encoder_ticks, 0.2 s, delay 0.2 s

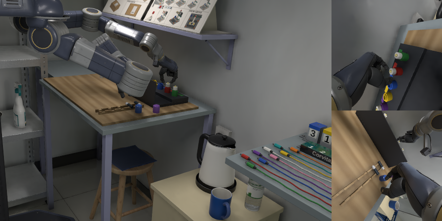R joints 36 69 -91 122 36 -91 54, 419 -83 938, 5 -21 -98, 92 39 -4, 14, tips 15 27 125, 15 68 126, 6 43 74, -10 40 66, -21 39 59. L joints 4 90 -106 52 57 -57 36, 702 47 938, 16 39 -91, -93 36 -1, 15, tips 15 -26 124, 15 -68 125, 6 -44 67, -10 -42 60, -21 -40 54. Torso joints 577. Base. Camera -172 -1325 1368, 51 79 -34, 85 -51 8
2455,2839,1007,3431,2452,1015,2662,14,15,27,125,15,68,126,6,43,74,-10,40,66,-21,39,59,2090,3068,844,2635,2691,1404,2453,15,15,-26,124,15,-68,125,6,-44,67,-10,-42,60,-21,-40,54,577,0,0,2048

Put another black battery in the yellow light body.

2234,2870,977,3303,2399,844,2764,14,14,27,125,15,67,126,6,43,74,-10,40,66,-21,40,59,2259,3103,842,2775,2708,1450,2396,26,15,-18,124,15,-75,125,6,-44,73,-10,-41,64,-21,-39,59,576,0,0,2048
